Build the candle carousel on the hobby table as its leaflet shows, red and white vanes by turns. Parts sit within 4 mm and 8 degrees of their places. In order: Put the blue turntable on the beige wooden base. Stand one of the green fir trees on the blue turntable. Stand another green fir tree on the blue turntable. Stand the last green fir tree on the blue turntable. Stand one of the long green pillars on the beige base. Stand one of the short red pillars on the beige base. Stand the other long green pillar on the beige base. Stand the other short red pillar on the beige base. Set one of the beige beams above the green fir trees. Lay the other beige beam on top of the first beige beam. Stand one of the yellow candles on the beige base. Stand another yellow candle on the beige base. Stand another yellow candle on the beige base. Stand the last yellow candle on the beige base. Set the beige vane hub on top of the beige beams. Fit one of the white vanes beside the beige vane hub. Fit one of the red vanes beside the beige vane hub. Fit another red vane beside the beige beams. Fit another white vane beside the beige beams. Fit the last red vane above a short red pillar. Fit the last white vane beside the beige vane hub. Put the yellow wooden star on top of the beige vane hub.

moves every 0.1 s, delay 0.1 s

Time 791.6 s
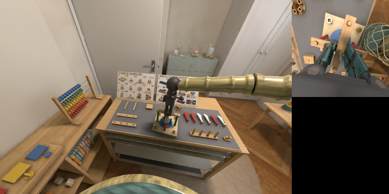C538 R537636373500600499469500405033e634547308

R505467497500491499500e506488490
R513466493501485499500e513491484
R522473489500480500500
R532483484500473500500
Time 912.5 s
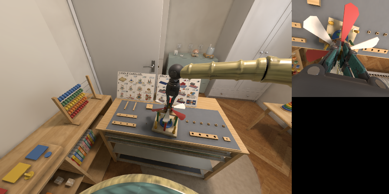C538 R538618376499600497595500469009e631532305

hold
hold
hold
R500495500
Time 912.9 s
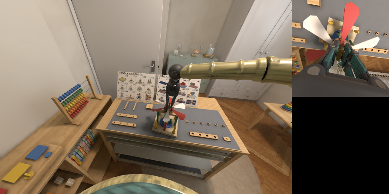C538 R538618376499600497595500469018e631532305

R500486500
R501474499
R502462498
R507456494
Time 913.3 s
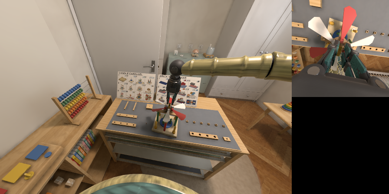C538 R539611376499600498595500469018e631530303

R516457489
R526464483500500500540
R534472479500500500540
R538480476500500500540
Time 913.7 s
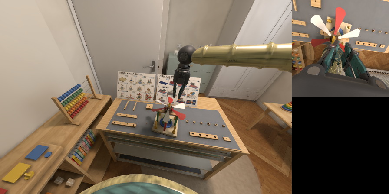C538 R547593370499600498595500469026e636523294

R541487474499500500540
R540492474499500500521
R538495476
R532497480
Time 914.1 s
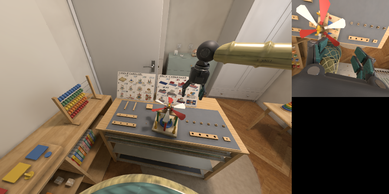C538 R564588359499600498595501469080e649524277

R525500483
R517504488
R509507494
R504506498
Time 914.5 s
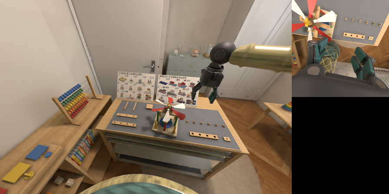C538 R574588353499600498595501469080e657527266

R501503500
hold
R499500500
hold
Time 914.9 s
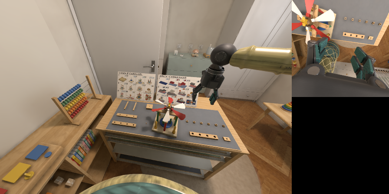C538 R575590353499600498595500469080e658528266

hold
hold
hold
hold
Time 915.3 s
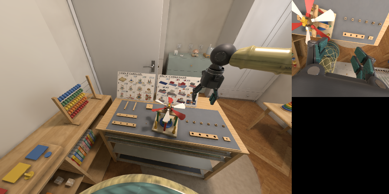C538 R575590353499600497595500469080e658528266

hold
hold
hold
hold
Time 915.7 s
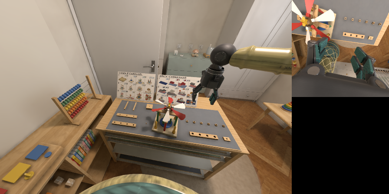C538 R575590353499600497595500469080e658528266

done
